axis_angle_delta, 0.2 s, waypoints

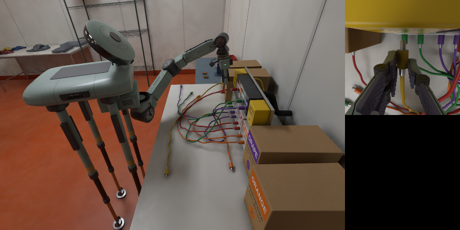R 766 48 213, 18 -5 -98, -27 -96 0, 16. Base. Camera 302 -917 682, 9 82 -56, 98 -16 -8

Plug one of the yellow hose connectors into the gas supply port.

position: 0.6 -0.1 0.0; rotation: 0.04 0.95 0.30 0.1; gripper: 0.0
base: 0.0 0.0 0.0
